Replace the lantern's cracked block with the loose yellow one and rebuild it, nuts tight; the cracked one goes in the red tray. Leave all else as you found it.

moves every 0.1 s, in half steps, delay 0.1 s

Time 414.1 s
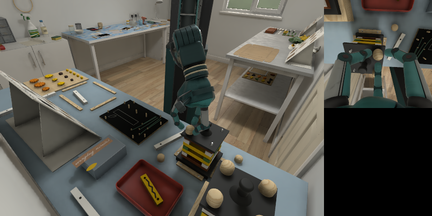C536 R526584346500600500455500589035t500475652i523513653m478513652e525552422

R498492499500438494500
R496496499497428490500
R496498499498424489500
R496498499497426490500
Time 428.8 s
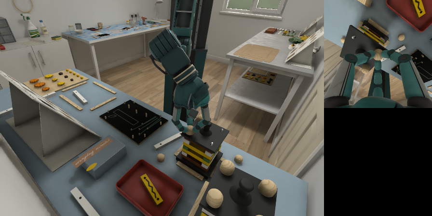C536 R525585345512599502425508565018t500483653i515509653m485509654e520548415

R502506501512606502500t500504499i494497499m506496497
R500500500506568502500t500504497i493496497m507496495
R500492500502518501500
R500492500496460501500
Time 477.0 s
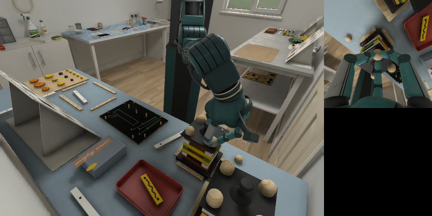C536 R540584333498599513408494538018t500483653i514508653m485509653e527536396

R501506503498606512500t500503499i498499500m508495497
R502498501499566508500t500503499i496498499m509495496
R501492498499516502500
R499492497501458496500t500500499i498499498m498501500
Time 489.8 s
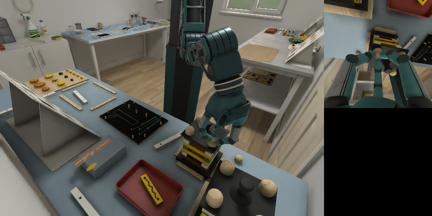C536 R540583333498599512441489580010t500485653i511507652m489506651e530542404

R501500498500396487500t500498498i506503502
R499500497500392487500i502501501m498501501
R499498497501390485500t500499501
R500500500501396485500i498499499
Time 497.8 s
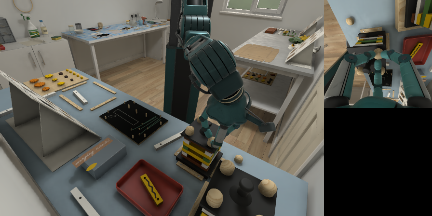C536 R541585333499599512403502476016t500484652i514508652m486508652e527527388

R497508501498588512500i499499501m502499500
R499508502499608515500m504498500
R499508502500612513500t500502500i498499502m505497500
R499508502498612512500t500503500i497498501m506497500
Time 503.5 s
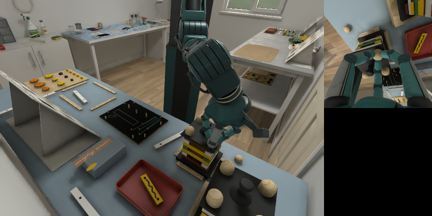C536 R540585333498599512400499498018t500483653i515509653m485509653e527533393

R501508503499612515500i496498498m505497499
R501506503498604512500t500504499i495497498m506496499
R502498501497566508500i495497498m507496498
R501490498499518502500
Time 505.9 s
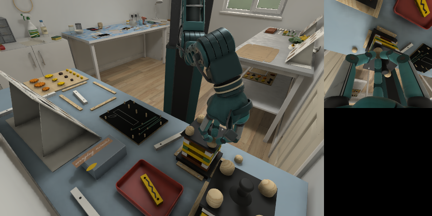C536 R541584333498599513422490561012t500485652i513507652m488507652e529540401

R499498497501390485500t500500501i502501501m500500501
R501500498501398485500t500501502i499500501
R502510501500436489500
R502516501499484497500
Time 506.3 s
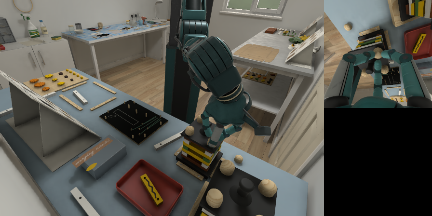C536 R540584333498599512401500486018t500483652i516509652m485509652e526529389

R499514502500544506500
R499510502500588513500i498499501m502499500
R499508502499608515500t500501501m504498500
R499508502499614515500t500502501i496498501m505497500
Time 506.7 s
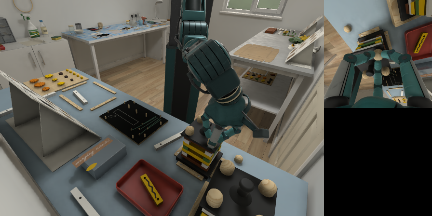C536 R540585333498599512400497507018t500483652i515509653m485509653e527533393

R499508502498614512500t500503501i495497500m506497499
R499508502498606512500t500504500i494496498m507496497
R502500501499568508500t500504499i493496496m507496496
R503494499499520502500
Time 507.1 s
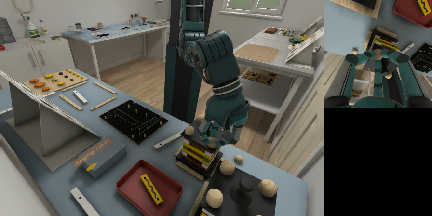C536 R540585333499599512437490577017t500484654i515508655m486508654e529542403

R501494498499460496500t500500498i500500498m499501499
R500496500502414490500t500499497i501501498m496503500
R501498498500394487500t500497497i504502498m494503501
R499500497501390485500t500499500i503502500m498501501
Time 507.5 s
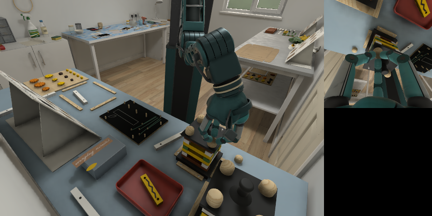C536 R540584333498599513428490569011t500485652i512507652m489507651e528540401

R499500497501390485500i501500501
R501498498501398485500
R501498498502436490500m501499500
hold
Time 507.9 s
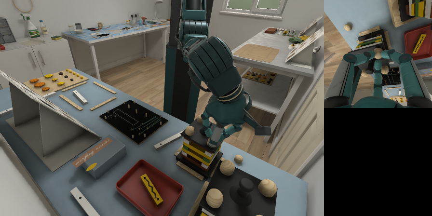C536 R540584333498599512401500485017t500484652i515509652m485508653e527529389

R500500500500496500500
hold
hold
R499510502
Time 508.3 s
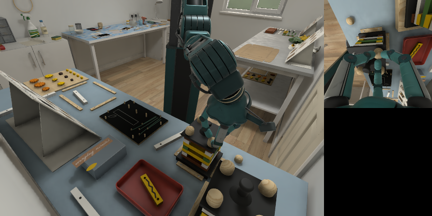C536 R541584333499599512403502475016t500484652i514508652m486508653e527527387

R499520502499508502500
R499516502500548506500
R499508502498588512500t500501501i499499501
R499508502497608514500i498499501m503498499
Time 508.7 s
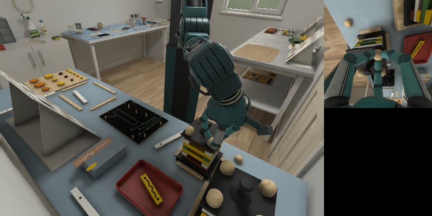C536 R540585333498599512401500489018t500483652i515509652m485509653e527530390

R499508502500612513500t500503501i496498501m505497499
R499508502500612513500i495497500m506497499
R501508503500606513500t500503500i494496498m507496498
R502500501499566508500t500503499i493496496m508495496
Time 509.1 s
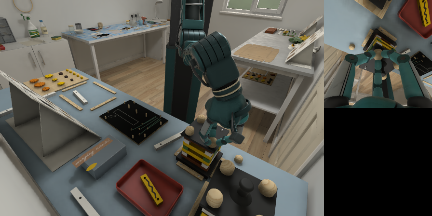C536 R540585333499599512424491564017t500484654i515509654m485509654e529540401

R502492501499516502500
R500494500499460496500t500500498i500500498m500500499
R501498498502414490500i502501498m496503500
R501500498502392488500t500497498i505503499m491505502
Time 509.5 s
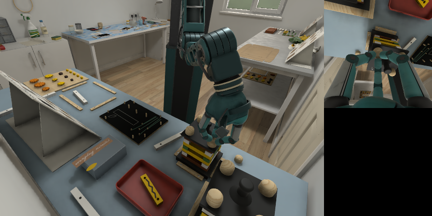C536 R540584333499599512435490576010t500486653i512507652m490506651e529542403

R499500497501388485500t500499500i504502500m496502501
R499498497501390485500i501501502m500500501
R500500500501398485500i499499501
R502508501502436490500i498499501
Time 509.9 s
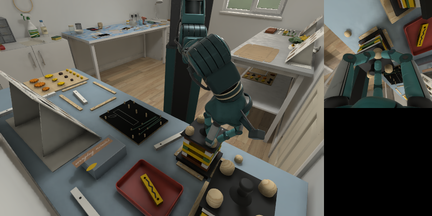C536 R540584333498599512400497504019t500483652i516509652m484509653e527532392

R501516503501484498500
R499514502500542506500m501499499
R499510502500588513500t500501501i498499500m503498499
R499508502500610513500i497498500m505497498
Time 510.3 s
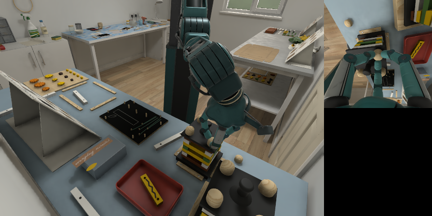C536 R540585333498599512401500488018t500483652i515509653m484509653e527530390

R499508502497614514500t500503501i495497499m506496498
R499508502497614514500i494496497m507496497
R499506502498606512500t500503500i492495496m508495497
R500500500499568508500t500503499i491495495m509495496
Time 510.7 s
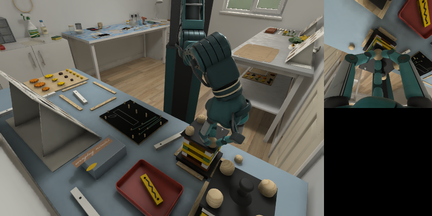C536 R540585333499599512424491564017t500484653i515509654m485509653e529540402

R500492500499520502500
R501494498499460496500t500501498i501500500m499501500
R501498498502414490500t500500497i503502501m495503501
R501500498500394487500t500498498i506504503m491505503
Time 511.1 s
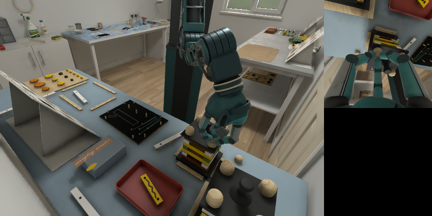C536 R540584333499599512435490575009t500485653i511506651m490506651e529542403

R499498497501390485500t500499500m496502501
R499498497501390485500i501501500m501500500
R501500498501398485500t500500501i498499499
R502510501501436492500t500500501
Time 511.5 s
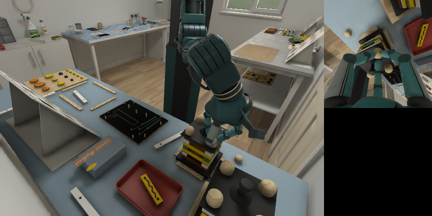C536 R540584333498599512400498504019t500484652i517510654m484509653e527532392

R501516503501484498500
R499514502500544506500
R497510501498590512500i498499499m502499499
R499508502500610513500t500502500i496498499m504498499
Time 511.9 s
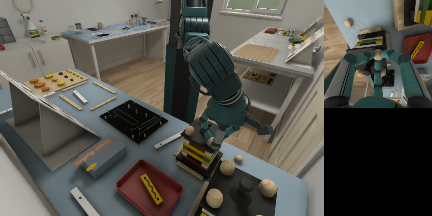C536 R541585333498599512401500489018t500483653i515509653m485509653e527530390

R499508502500612513500i495497499m506497499
R499508502499614515500t500503500i494496498m507496499
R501506503497606514500t500504499i492496497
R502498501497568508500i492495496m508495497
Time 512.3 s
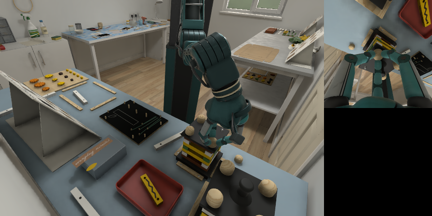C536 R540585333499599513424491564017t500483653i515509653m485508654e529540401

R501492498499518502500
R501494498499460496500t500501499i501500499m499500498
R501498498502414490500t500499499i503502500m496503499
R501500498500394487500t500496499i506503501m492504499
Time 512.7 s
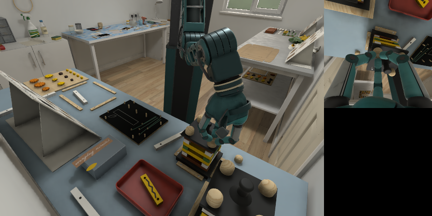C536 R540584333498599513435490575009t500486652i511507652m490506652e529542403

R499500497501390485500t500498500i504502501m497502500
R499498497501390485500t500500501i500500501m500500501
R501498498501398485500t500501501
R503498499502436490500i498499500
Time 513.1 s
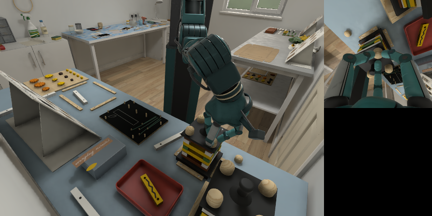C536 R540584333498599512400497504019t500483652i516509653m484509652e527532392

hold
hold
hold
R497510501
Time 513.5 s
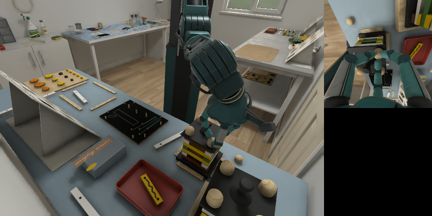C536 R541584333499599513403502475016t500484653i515508653m486508652e527527387

R497520501499508502500
R497516501498546506500
R499510502498588512500i499499500m502499500
R499508502499608515500t500502499i498499499m503498500
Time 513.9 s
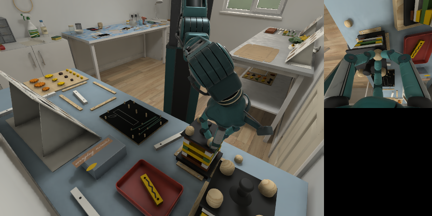C536 R540586333499599512401500489018t500483653i515508653m485509653e526530390

R501508503500612513500t500503499i497498499m505497500
R501508503500612513500t500504499i495497499m506497499
R499506502498604512500i494497498m507496498
R502498501497566508500t500504499i493496497m507496496
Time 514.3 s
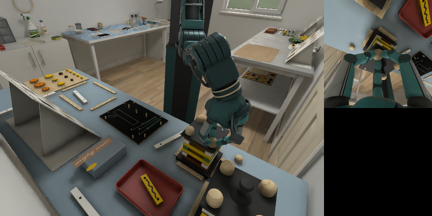C536 R540585333499599513424491565017t500484652i515509653m485509654e529540402

R503492499499518504500
R501494498501460496500t500500499i500500499m500500499
R501498498502412490500t500498500i503501500m496502500
R501500498500394487500t500497501i505503501m494503501
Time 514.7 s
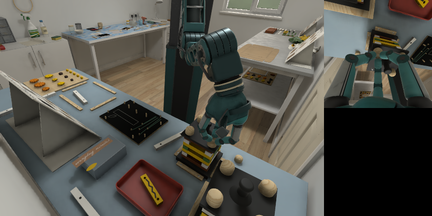C536 R540584333498599512435490575010t500486652i512507652m490506651e529542403

R499498497501390485500t500499501m498501501
R498498499503390486500i501500501
R500500500501398485500i499499500
R502508501502434490500i498499500
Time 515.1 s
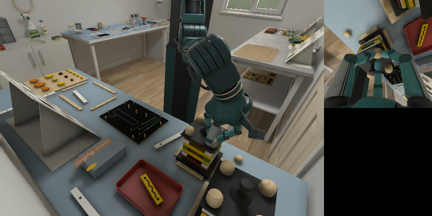C536 R540584333498599512400497504018t500484653i516509653m485509653e527532393

R500516500501484498500
R499514502500544506500
R499510502498588512500i498499499m502499499
R499508502500608513500t500502499i497498499m504498499
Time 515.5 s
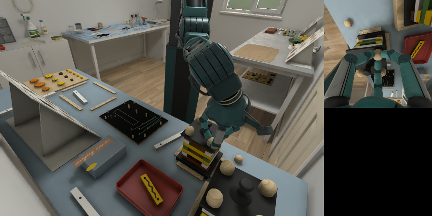C536 R540586333498599512401500489018t500483653i515509653m485509653e527530390

R499508502500614513500t500503498i495497499m505497498
R499508502499614515500t500504498i494496498m507496498
R499506502497606514500i493496497m508496497
R502498501497568508500t500505499i492495497m509495497
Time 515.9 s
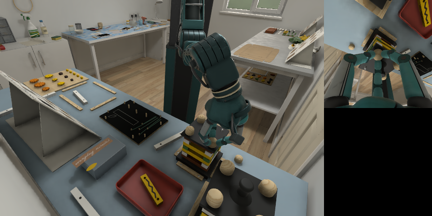C536 R540586333499599513424491564018t500483652i515509653m485509653e529540401

R503490499499520502500
R501492498499460496500t500501500i500500499m500500499
R501498498500414489500t500498501m496503500
R501500498500394487500t500495502i504502500m491505501
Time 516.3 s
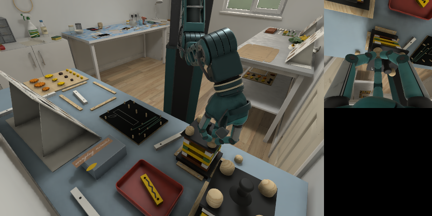C536 R540584333498599513435489575009t500487652i512507652m490506651e529542403

R499500497501390485500i505503501m496502501
R499498497501390485500t500499500i502501501m500500501
R501500498501398485500t500501499i499500500
R500508500501436492500m502499500
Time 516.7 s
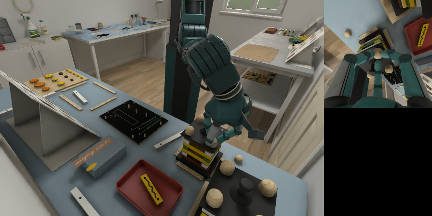C536 R540584333498599512400498504020t500482653i516509653m484509653e527533393

R499516502501484498500i498499500
R499514502500542506500
R499510502498588510500t500501500i498499500m502499499
R499508502500610513500t500503500i496498500m504498499
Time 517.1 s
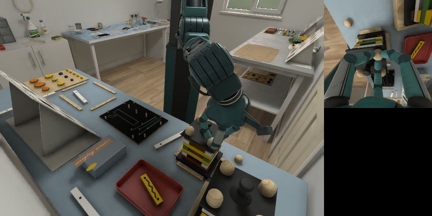C536 R540586333498599512402501481018t500483652i515509653m485509653e527530390

R499508502499614515500t500504500i495497499m506497498
R499508502499614515500t500505500i493496498m507496498
R499506502498606512500t500505499i492495496m508495497
R500498500497568508500t500506498i490494494m509495496
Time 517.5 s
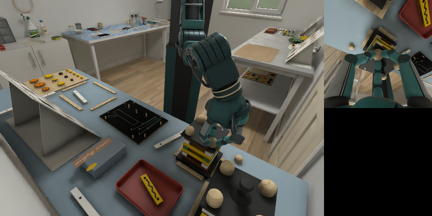C536 R540585333499599513424491564018t500484653i515509654m485509653e529540402

R500492500499518504500
R501494498501460496500t500500499i501500500m499500500
R501498498502414490500t500497499i504502502m495503501
R501500498501394485500t500494499i508504503m492505502
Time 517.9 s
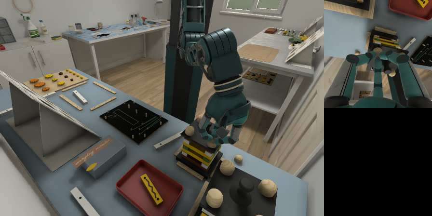C536 R540584333498599513435489575008t500487652i511506651m490506651e529542403

R501500498501390485500t500497500i504503502m497502501
R499498497501390485500t500500501i501500500m501500500
R499498497501396485500t500502501i498499499
R501498498500436489500
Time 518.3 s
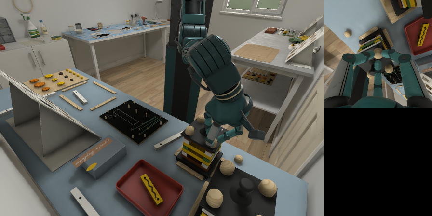C536 R540584333498599512400498504020t500482652i516510654m484509653e527532392

R502500501499478496500i498499499
hold
hold
R500510500
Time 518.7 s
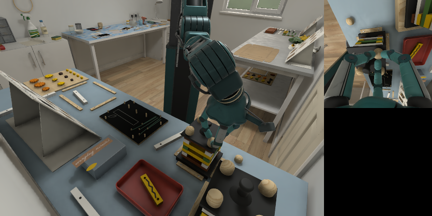C536 R541584333499599512403502475016t500484653i514508652m486508653e527527388

R499518502499506502500
R499514502500538506500
R499510502500572511500m502499500
R499510502500590511500i499499501
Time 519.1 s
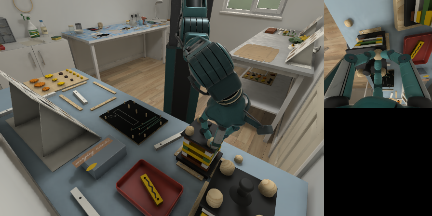C536 R540586333499599512401500487017t500484653i514508652m485509653e527530390

R499508502498594510500t500502499m504497499
R499508502498594510500i498499501m506497498
R499508502500586511500t500503499i497498500m507496497
R500498500500554506500t500504499i495497499m508496496
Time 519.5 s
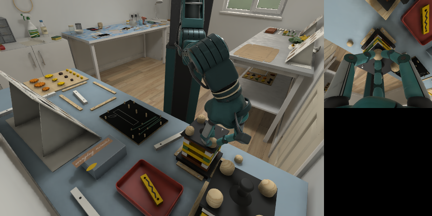C536 R540585333499599512414493551018t500483653i515509654m485509653e528539400

R501490498499516502500
R501492498499468496500t500501500i498499498m499500500
R500498500501428492500t500498500i499500496m496502501
R500500500502412490500i502501497m493504503
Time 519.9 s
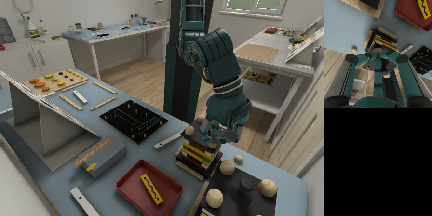C536 R541584333499599512426491566011t500486652i513507654m489506651e528540401

R500500500502410490500m497501501
R499500497500410487500i501501501m501500500
R501500498502414488500i500500502
R500508500501446492500i500500502
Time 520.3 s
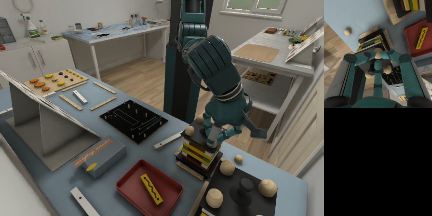C536 R540584333498599512400499499017t500484652i514508650m485509653e526532392

R501516503501488498500
R499514504500536506500
R499510502498572510500t500500501m502499500
R499508502498590510500t500501501i498499500m503498499
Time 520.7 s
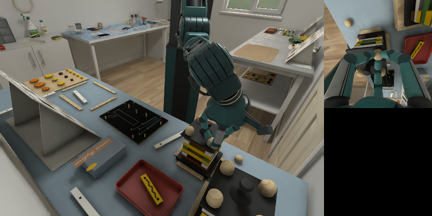C536 R540585333499599512402501480017t500484652i514508652m485509653e527529390

R499508502500594511500t500503501i497498500m505497498
R499508502500594511500t500505500i495497499m506496498
R500504500498588510500t500508498i492496498m507496497
R501494498497558508500t500510495i490494496m508495496
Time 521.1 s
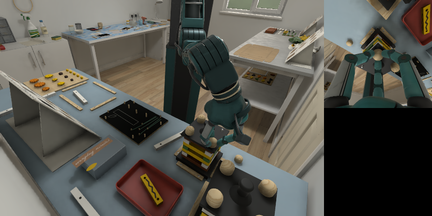C536 R540586333499599513414492550020t500481655i516509654m485509653e528539400

R501488498499516504500
R501490498499468496500
R500498500502430490500t500496500i502501499m497502501
R501500498500412489500t500489503i504502499m493504503
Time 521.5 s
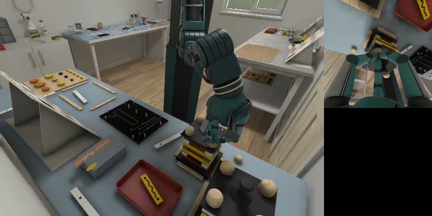C536 R540584333498599512421491561007t500490650i512507653m490506651e528540401

R501500498500408487500t500491503i507504499m493504503
R501498498502410488500t500498501i504502500m498501501
R500498500502416490500t500503500i500500501
R502498501500448494500i498499501
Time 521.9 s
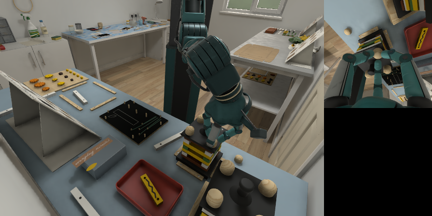C536 R540584333498599512400499499021t500481653i516509651m484509653e526531392

R500498500499482496500m501499500
R500500500
R500500500500500500500
R500500500499506502500t500497499i502501500m498501499
